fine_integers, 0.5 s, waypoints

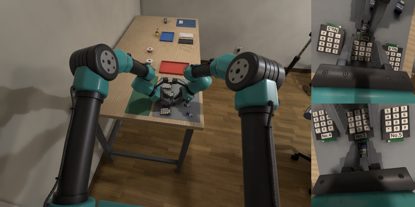R 701 -36 829, -4 58 -82, 100 8 2, 19. L 694 27 834, 9 -77 -63, -99 -10 -2, 39. Camera 48 10 1500, 67 9 -74, 13 -99 0
70054,-3582,82891,-17786,-19470,-5850,1883,69416,2653,83386,17850,-16252,8690,3884

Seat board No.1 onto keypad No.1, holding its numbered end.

70065,-3663,82738,-17792,-19475,-5828,38,69355,2661,83733,17939,-16221,8761,135
